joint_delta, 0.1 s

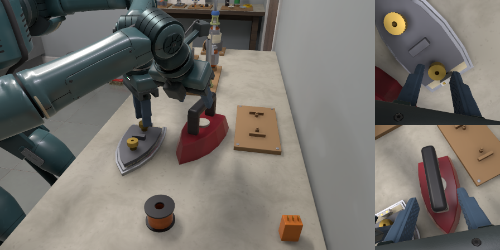R joints 78 27 -67 80 -88 70 -25, 573 -25 132, 17 59 -79, 96 -29 0, 55. L joints 94 15 -97 93 -88 84 -63, 441 2 57, 1 0 -100, -64 77 0, 38. Torso joints 264. Base. Camera 663 -575 401, -16 84 -51, 98 19 0

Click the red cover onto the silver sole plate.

R499501501503500499500500 L497524508518503484604500 B500500500
